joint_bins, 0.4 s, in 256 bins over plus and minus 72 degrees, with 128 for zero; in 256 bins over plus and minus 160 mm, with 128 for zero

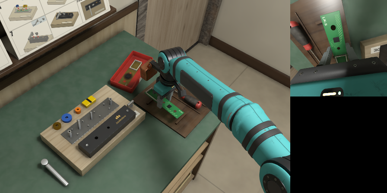R joints 22 8 98 0 73 -21, 683 -247 66, 0 0 -100, 1 100 0, 44. Base. Camera 250 427 992, 41 -52 -75, -72 -69 8

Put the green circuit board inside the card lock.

115 130 121 128 133 185 82 128 128 128
